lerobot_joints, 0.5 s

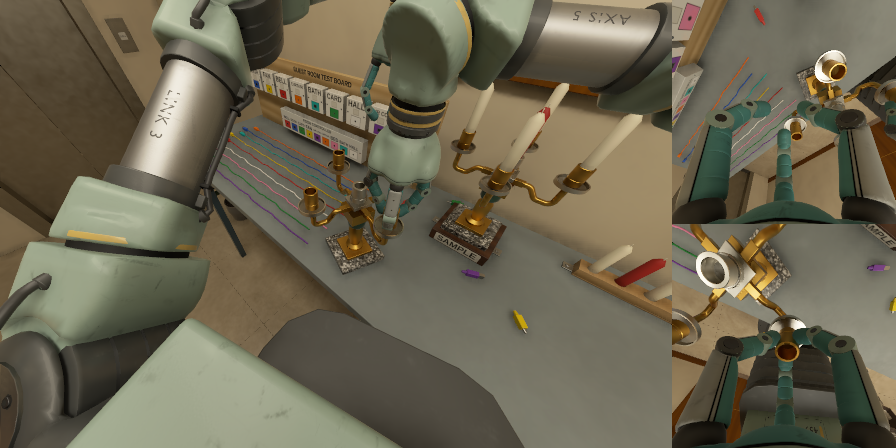R joints 115 4 -84 99 -105 113 -9, 384 75 233, 5 2 -100, -36 -93 -4, 19, tips 0 -13 145, 16 11 145, -16 12 145. L joints 125 13 -115 51 -100 127 -135, 584 152 311, -2 3 -100, -56 -83 -1, 35, tips 0 26 147, 22 -13 146, -22 -13 147. Torso joints 324. Base. Camera 98 36 499, 61 30 -73, 44 -90 0
{"right_j1.pos": 114.5, "right_j2.pos": 3.5, "right_j3.pos": -84.3, "right_j4.pos": 98.5, "right_j5.pos": -104.9, "right_j6.pos": 112.6, "right_j7.pos": -9.0, "right_grip.pos": 14, "right_thumb_x.pos": 0.0, "right_thumb_y.pos": -13.1, "right_thumb_z.pos": 145.1, "right_index_x.pos": 16.3, "right_index_y.pos": 10.6, "right_index_z.pos": 145.1, "right_middle_x.pos": -16.5, "right_middle_y.pos": 12.0, "right_middle_z.pos": 145.1, "left_j1.pos": 124.8, "left_j2.pos": 13.4, "left_j3.pos": -114.7, "left_j4.pos": 51.3, "left_j5.pos": -100.3, "left_j6.pos": 127.0, "left_j7.pos": -135.4, "left_grip.pos": 25, "left_thumb_x.pos": 0.0, "left_thumb_y.pos": 25.8, "left_thumb_z.pos": 146.8, "left_index_x.pos": 22.2, "left_index_y.pos": -13.0, "left_index_z.pos": 146.2, "left_middle_x.pos": -22.4, "left_middle_y.pos": -12.7, "left_middle_z.pos": 146.6, "t1.pos": 324.3, "forward.pos": 0.0, "left.pos": 0.0, "turn_left.pos": 0.0}

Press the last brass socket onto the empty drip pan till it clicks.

{"right_j1.pos": 112.6, "right_j2.pos": 3.4, "right_j3.pos": -85.3, "right_j4.pos": 99.6, "right_j5.pos": -106.0, "right_j6.pos": 111.1, "right_j7.pos": -7.6, "right_grip.pos": 15, "right_thumb_x.pos": 0.0, "right_thumb_y.pos": 9.9, "right_thumb_z.pos": 131.1, "right_index_x.pos": -22.8, "right_index_y.pos": -5.5, "right_index_z.pos": 114.9, "right_middle_x.pos": 22.5, "right_middle_y.pos": -7.9, "right_middle_z.pos": 113.1, "left_j1.pos": 124.7, "left_j2.pos": 13.2, "left_j3.pos": -114.9, "left_j4.pos": 50.7, "left_j5.pos": -100.4, "left_j6.pos": 127.2, "left_j7.pos": -135.9, "left_grip.pos": 25, "left_thumb_x.pos": 0.0, "left_thumb_y.pos": 25.3, "left_thumb_z.pos": 147.0, "left_index_x.pos": 21.7, "left_index_y.pos": -12.5, "left_index_z.pos": 146.4, "left_middle_x.pos": -21.7, "left_middle_y.pos": -12.5, "left_middle_z.pos": 146.6, "t1.pos": 324.0, "forward.pos": 0.0, "left.pos": 0.1, "turn_left.pos": 0.0}
